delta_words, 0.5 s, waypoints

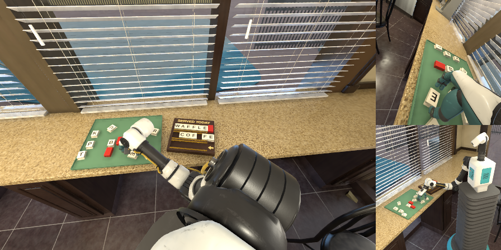R -289 633 416, 0 100 0, -96 0 28, 49, tips 15 15 125, 24 79 125, 7 79 125, -10 40 66, -21 39 59. Base. Head -56 46. Camera 676, 0 72 69, 100 0 0

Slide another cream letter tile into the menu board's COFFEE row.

R left 1 down 17 away 1 tipaway 0 open 1t500500500i500500500m500500500r500500500l500500500 B500500500 E501500
